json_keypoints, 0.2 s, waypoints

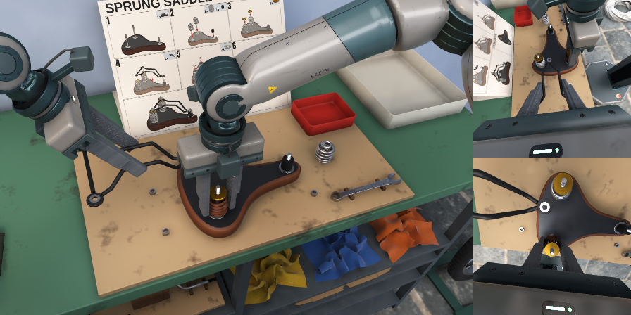R 519 29 75, -1 0 -100, -1 -100 0, 39. L 599 155 161, -1 -58 -82, -100 0 1, 50. Base. Camera 109 207 676, 61 -31 -73, -38 -92 8
{"right": {"points": [519.2, 29.6, 194.7, 518.8, 58.6, 74.6, 518.4, -0.2, 74.8]}, "left": {"points": [600.2, 223.9, 259.5, 564.4, 154.9, 161.7, 634.4, 154.8, 161.2]}, "base": [0.0, 0.0, 0.000]}

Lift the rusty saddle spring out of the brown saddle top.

{"right": {"points": [519.4, 29.7, 225.1, 519.0, 39.4, 105.1, 518.9, 19.4, 105.1]}, "left": {"points": [600.0, 223.9, 260.2, 569.2, 154.9, 162.1, 629.4, 154.8, 161.8]}, "base": [0.0, 0.2, 0.000]}
